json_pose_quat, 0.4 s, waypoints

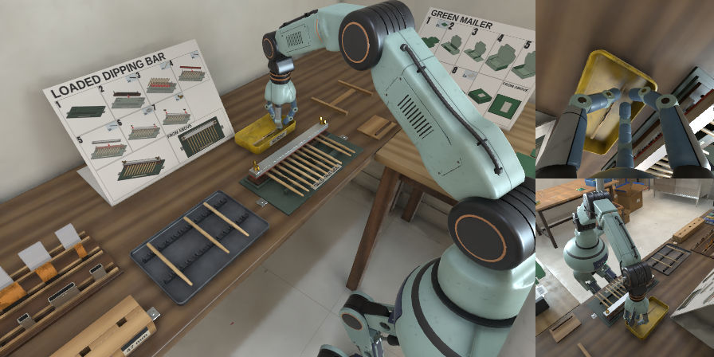R 549 -293 29, -1 -7 -100, -99 12 0, 14, tips 0 -15 147, 13 8 146, -13 8 146. Base. Camera 85 504 634, 39 -62 -68, -84 -55 2
{"arm": {"position": [0.549, -0.293, 0.029], "rotation": [0.028, 0.661, -0.749, 0.026], "gripper": 0.014, "thumb": [0.000, -0.015, 0.147], "index": [0.013, 0.008, 0.146], "middle": [-0.013, 0.008, 0.146]}, "base": [0.000, 0.000, 0.000]}

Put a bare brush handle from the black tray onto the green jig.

{"arm": {"position": [0.542, -0.268, 0.075], "rotation": [0.030, 0.765, -0.642, 0.020], "gripper": 0.015, "thumb": [0.000, -0.016, 0.147], "index": [0.013, 0.007, 0.147]}}
